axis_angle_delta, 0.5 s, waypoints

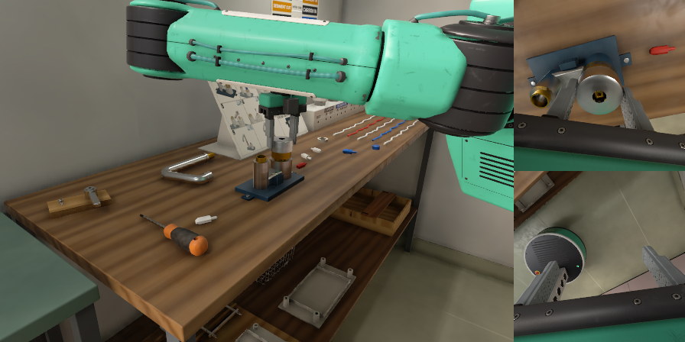R 442 -520 326, 0 0 -100, 0 -100 0, 110. L 526 212 108, 0 0 -100, -1 -100 0, 56. Base. Camera -168 676 351, 81 -46 -36, -49 -87 1

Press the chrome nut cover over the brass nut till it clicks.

right position: 0.0 0.0 0.0; rotation: -0.99 -0.11 -0.03 0.1
left position: -0.1 0.0 -0.1; rotation: 0.73 -0.13 0.67 0.4; gripper: 4.7
base: 0.0 0.0 0.0
